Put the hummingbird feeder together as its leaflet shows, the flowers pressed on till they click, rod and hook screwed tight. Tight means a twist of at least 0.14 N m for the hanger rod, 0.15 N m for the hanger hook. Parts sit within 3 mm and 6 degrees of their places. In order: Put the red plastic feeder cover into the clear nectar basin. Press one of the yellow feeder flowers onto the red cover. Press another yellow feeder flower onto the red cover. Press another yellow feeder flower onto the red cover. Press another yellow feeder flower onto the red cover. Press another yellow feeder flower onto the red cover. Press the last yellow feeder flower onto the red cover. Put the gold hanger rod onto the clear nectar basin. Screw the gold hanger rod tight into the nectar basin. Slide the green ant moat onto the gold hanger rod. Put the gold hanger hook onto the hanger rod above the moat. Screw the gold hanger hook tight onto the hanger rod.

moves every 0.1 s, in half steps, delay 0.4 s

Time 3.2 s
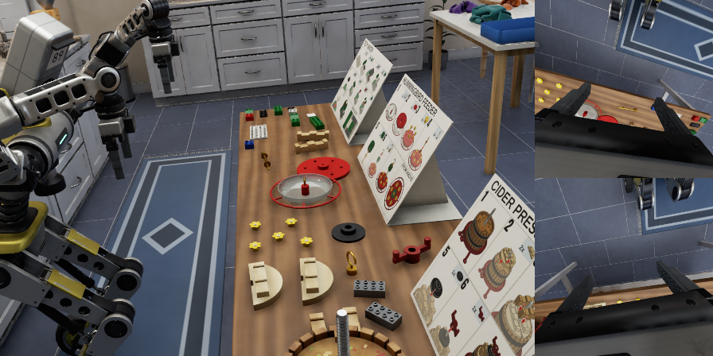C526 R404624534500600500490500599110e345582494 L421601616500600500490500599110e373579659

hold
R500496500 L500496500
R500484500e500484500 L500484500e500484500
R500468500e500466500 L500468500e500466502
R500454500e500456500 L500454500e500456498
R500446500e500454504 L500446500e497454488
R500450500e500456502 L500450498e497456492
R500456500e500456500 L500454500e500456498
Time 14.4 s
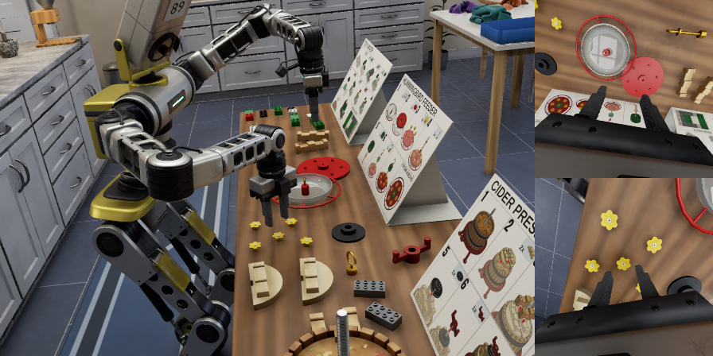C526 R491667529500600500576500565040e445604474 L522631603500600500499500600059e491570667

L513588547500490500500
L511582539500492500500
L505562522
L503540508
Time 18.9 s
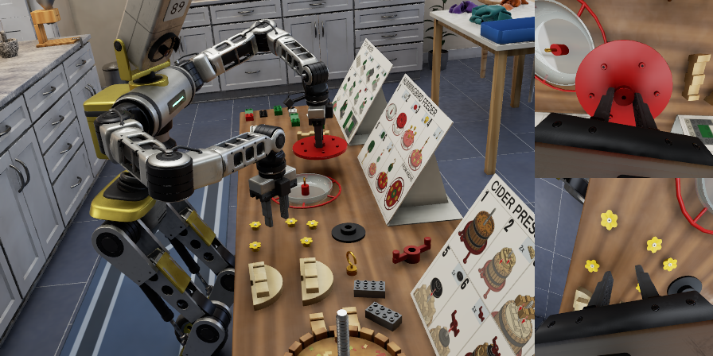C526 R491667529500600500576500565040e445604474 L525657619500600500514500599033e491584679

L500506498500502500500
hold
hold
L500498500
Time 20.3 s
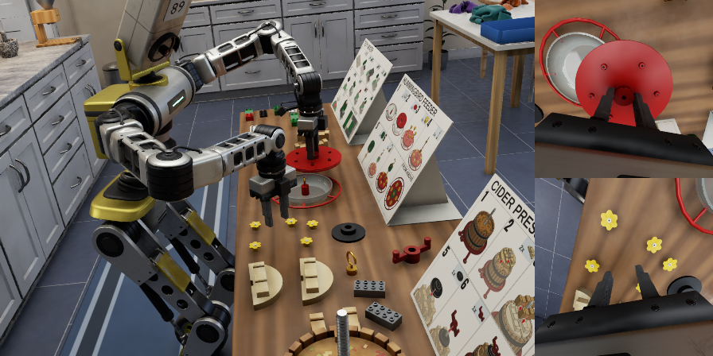C526 R491667529500600500576500565040e445604474 L518659602499600500536500593033e496583669

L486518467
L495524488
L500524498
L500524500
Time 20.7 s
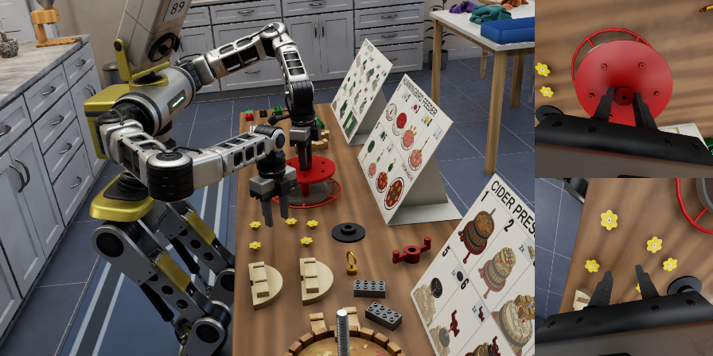C526 R491667529500600500576500565040e445604474 L512661587499600501536500593033e499583655

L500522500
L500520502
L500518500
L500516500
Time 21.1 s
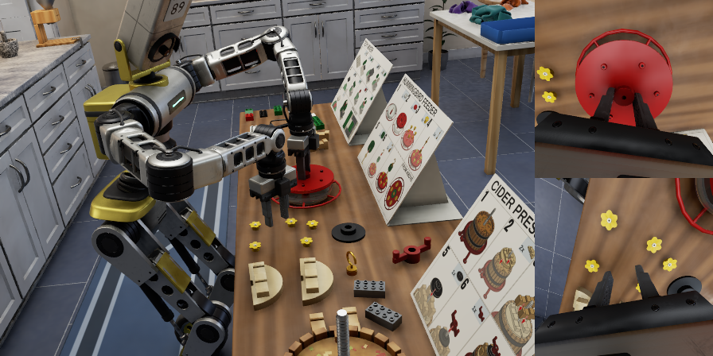C526 R491667529500600500576500565040e445604474 L511666584499600500536500593033e500585651

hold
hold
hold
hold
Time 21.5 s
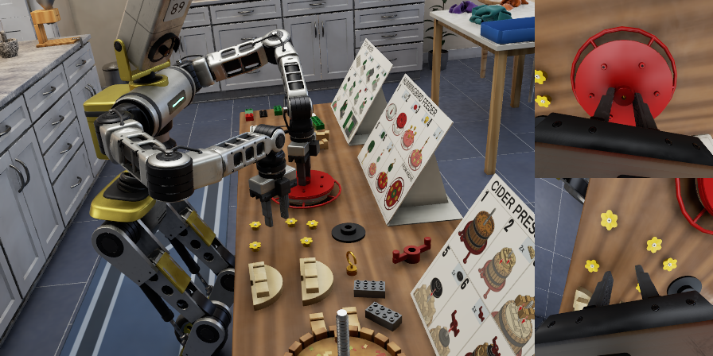C526 R491667529500600500576500565040e445604474 L511670584499600500536500593033e501588650

R500488500 L500500500500500500522
R504476502
R525472512500502500500
R550476525e538484528 L500498500
R571486535500502500500e555488544 L502486500
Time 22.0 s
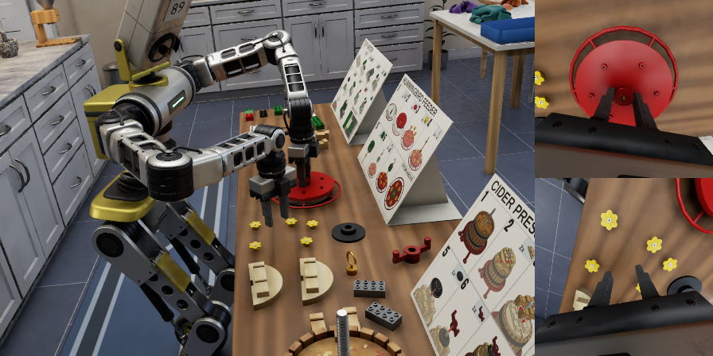C526 R491667529500600500576500565040e445604474 L511671584499600500536500593033e501588650

R581498539e560494554 L500468506
R575512537500502500500e554508553 L502456530500494500500
R560522530e543514545 L506452558500486500500
R535528518500502498500 L508466586500482500500
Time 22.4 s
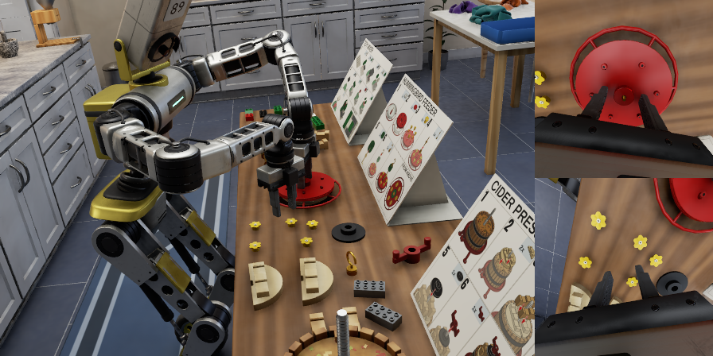C526 R498661532500600500577500564040e450602477 L511670584499600500536500593055e501588650

R512528505 L507484606500478500500
R500516500 L509492612500476500500e461494603
R498506498 L509494612500476500500e454498597
L509492612502476500500e450504592
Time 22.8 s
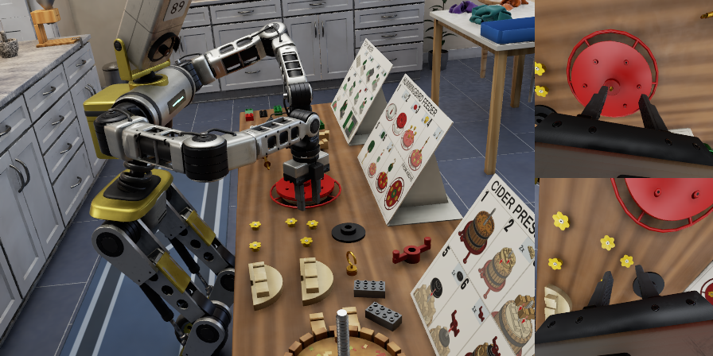C526 R512664539499600500578501563040e461603488 L512661592500600500530500595055e499583657

L510494614502476500500e446512586
L510494614500476500500e439516582
L509494612500476500500e437532578
L509492608502478500500e437540570
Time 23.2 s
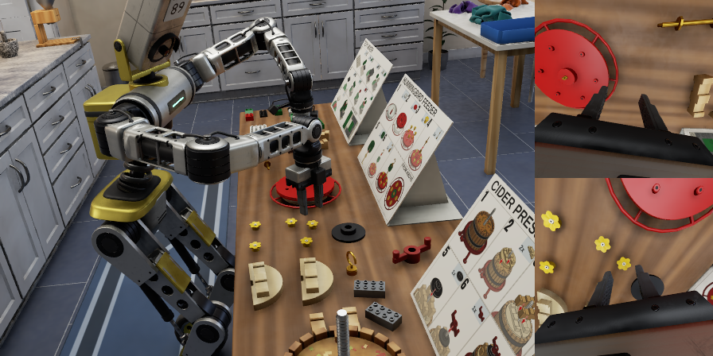C526 R513667539500600500578500563040e462604489 L514659616500600499513501599055e491582678

L509494602502478500500
L507496578502484500500
L505498550502490500500
L504498524
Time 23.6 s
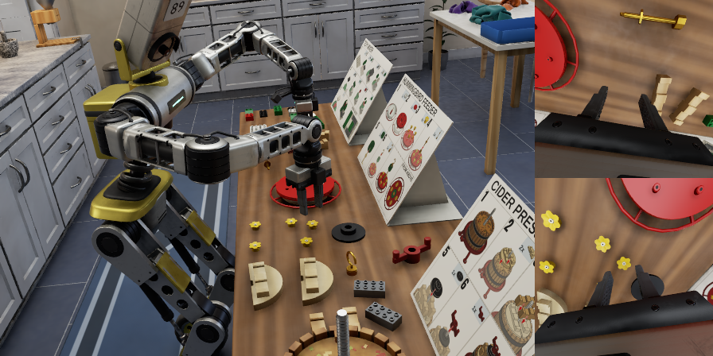C526 R513667539500600500578500563040e462604489 L516658637500600499498501600055e478587697

L500498506500498500500
L500500500
hold
R500502500
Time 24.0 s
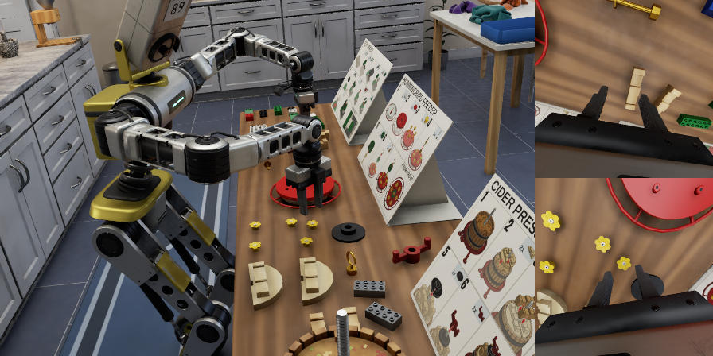C526 R513667539500600500578500563040e462605489 L517657654500600500486500599055e468592706

R500514500
R500530500
R502546502
R500554502
R500544502
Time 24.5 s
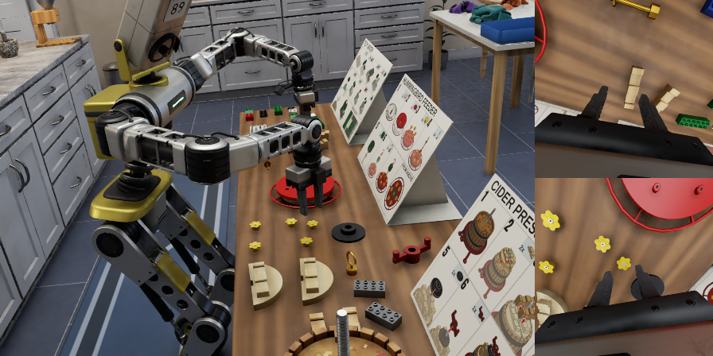C526 R513668539500600500578500563040e462605489 L517657655500600500485500599055e467593707

R500528500
R500512500
R500504500
hold
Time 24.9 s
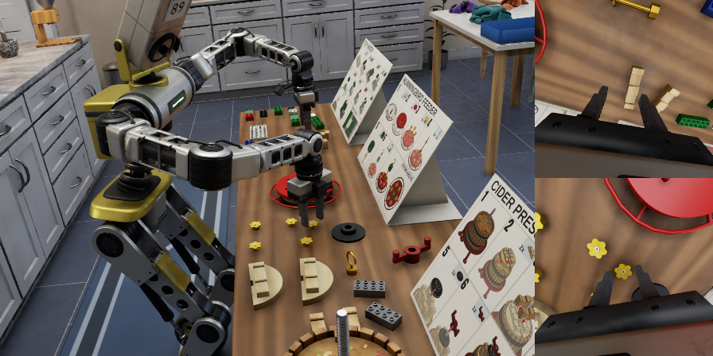C526 R513677539500600500578500563040e462609490 L517657655500600500485500599055e467593706

R500500500500500500460
hold
hold
hold
hold
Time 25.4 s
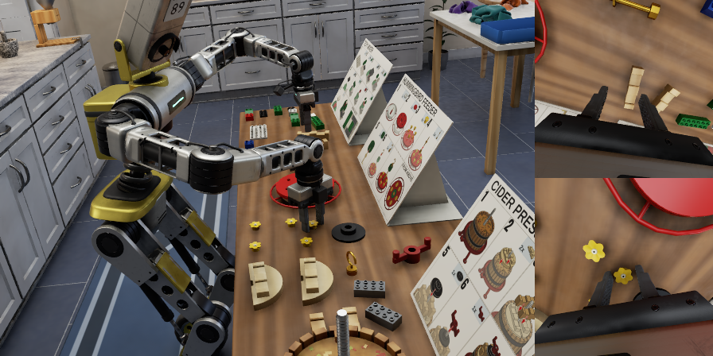C526 R513680539500600500578500563040e462611490 L517657655500600500485500599055e467593706

hold
R500486500
R500468500
R500438502
R499422510500502500500
R495426540500510500500
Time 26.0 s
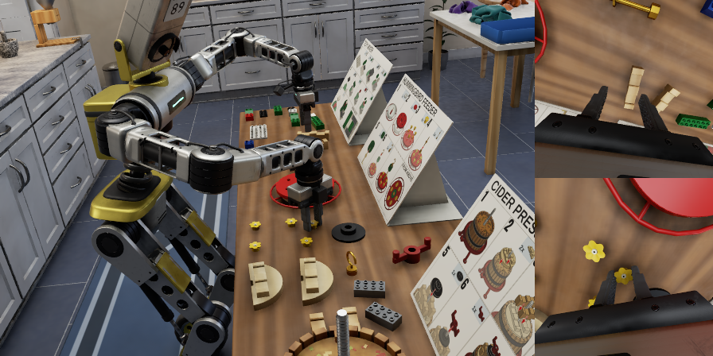C526 R513680539500600500578500563028e462611490 L517657655500600500485500599055e467593706

R491448573500518502500
R490474595500524500500
R489494603500526500500
R490508597500524500500
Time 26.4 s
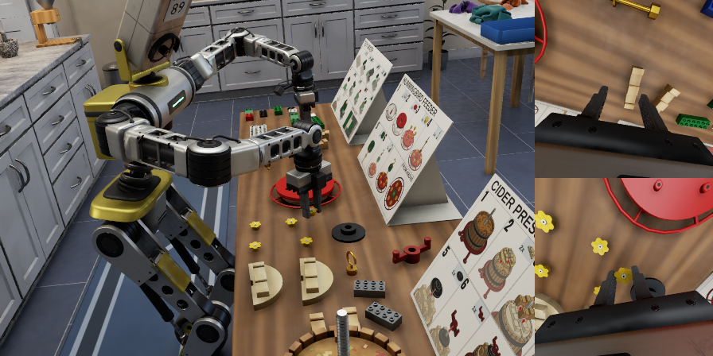C526 R513668540501600500578500562028e462605489 L517657655500600500485500599055e467593706

R491516583500520500500e530504560
R493526551500512500500e517506539
R497530518
R500520502
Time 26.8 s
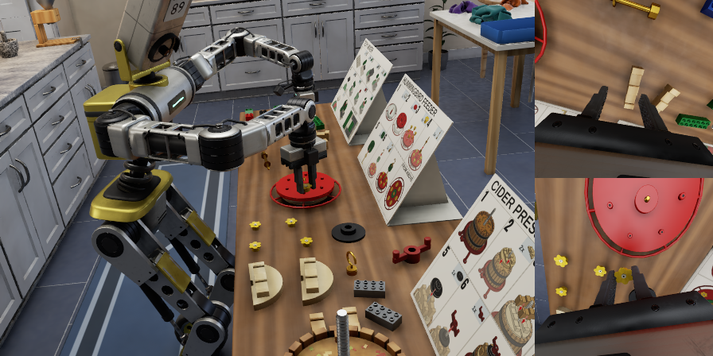C526 R511661558500600499587500549028e469602500 L517657655500600500485500599055e467593706

hold
R500500498
hold
hold
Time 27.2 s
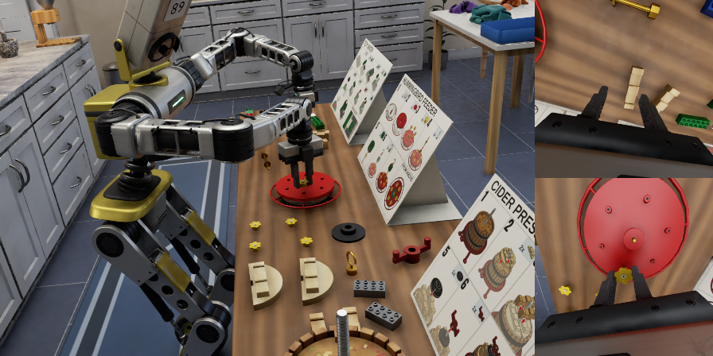C526 R510666570500600499592501540028e473604509 L517657655500600500485500599055e467593706

hold
R500508498
R500514498
R500518498
R500518500
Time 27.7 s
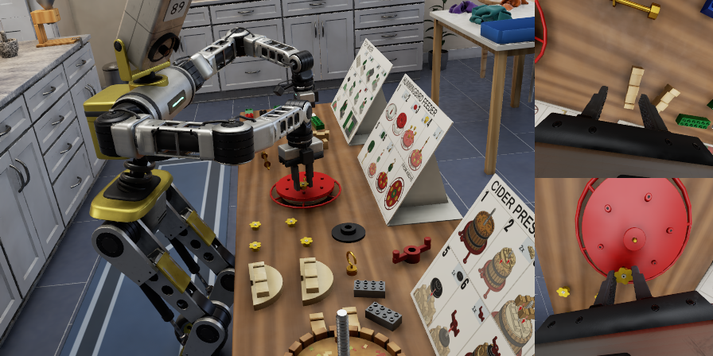C526 R510667570500600499592500540028e473604509 L517657655500600500485500599055e467593706

R500516500
R500516500
hold
hold
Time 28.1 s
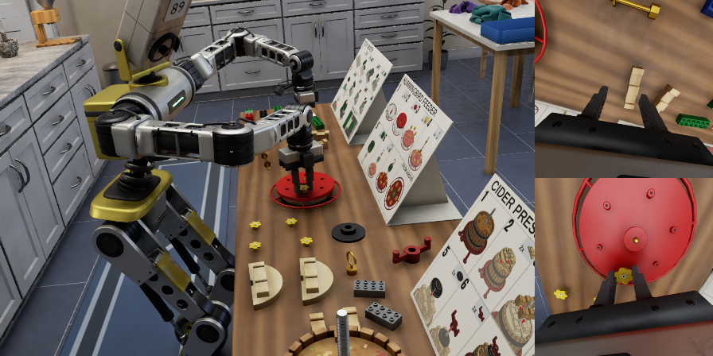C526 R510670570500600499591500540028e473606508 L517657655500600500485500599055e467593706

R500502500
R500496498
hold
R500496500
hold
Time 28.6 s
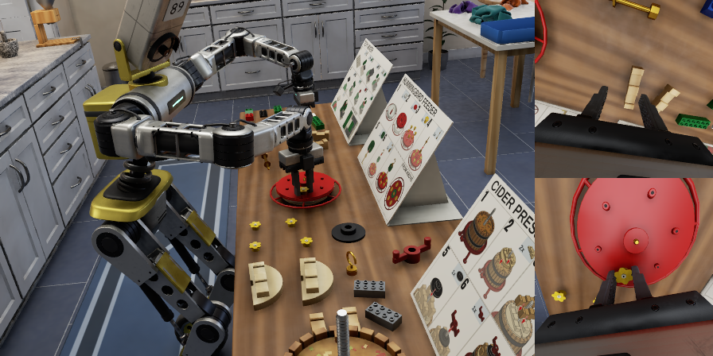C526 R510671570500600499591500540028e473607509 L517657655500600500485500599055e467593706

hold
hold
hold
hold
hold
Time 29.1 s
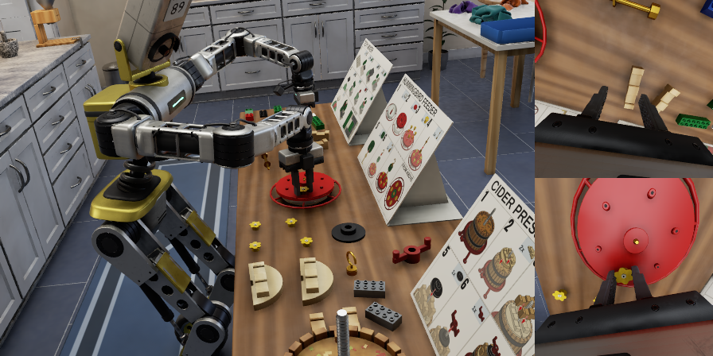C526 R510671570500600499592501540028e473606509 L517657655500600500485500599055e467593706

R500498500
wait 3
R500502500
R500504500502500500515
R500504500502500500513
hold
hold
R498498500
R498486500
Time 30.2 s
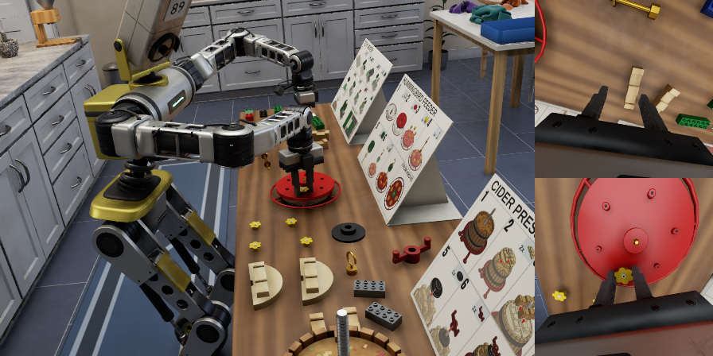C526 R510671570500600499591500540042e473606508 L517657655500600500485500599055e467593706

R498472498
R489456483500504500500
R475450462500510500500
R460466437500516500500
R449488421500518500500
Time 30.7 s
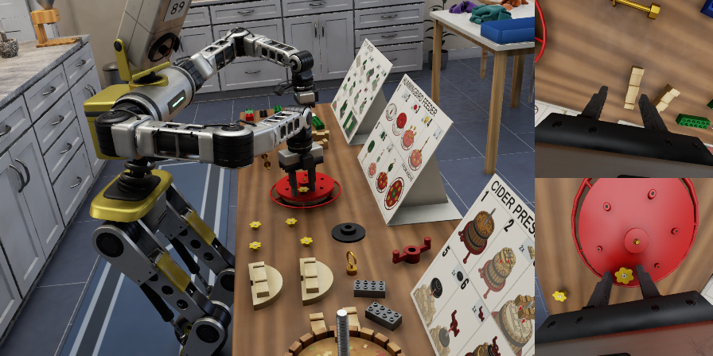C526 R509671570500600500591500540043e473606508 L517657655500600500485500599055e467593706

R442500412500520500500
R442502412500520502500
R442502412498520502500
R442502412498520502500
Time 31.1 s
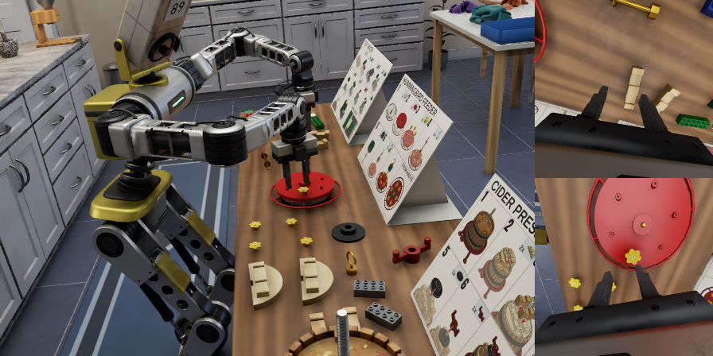C526 R504661562500600500594500534041e469601499 L517657655500600500485500599055e467593706

R440500410500520500500
R442502412500520500500
R449510419500518502500e410500450
R455520433500514502500e421502463
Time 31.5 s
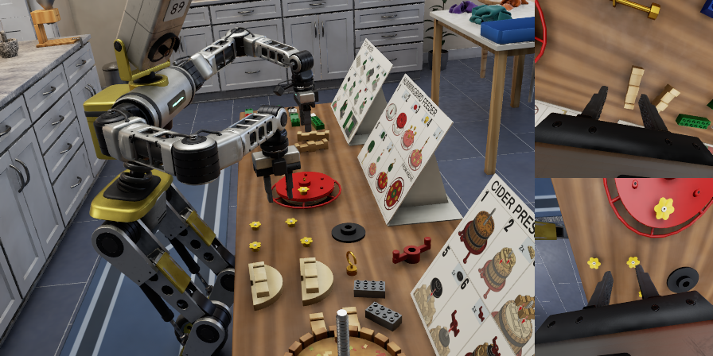C526 R492661543501600500598499520041e455601481 L517657655500600500485500599055e467593706

R473526462500508502500
R491528487
R500520498
hold
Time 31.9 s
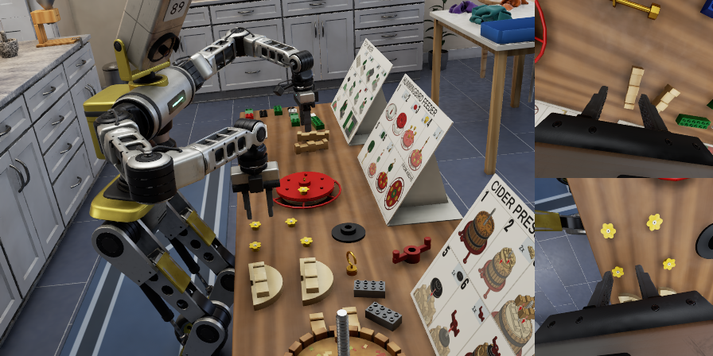C526 R480662525501600500600499506041e435602468 L517657655500600500485500599055e467593706

hold
hold
R500514500
R500532500
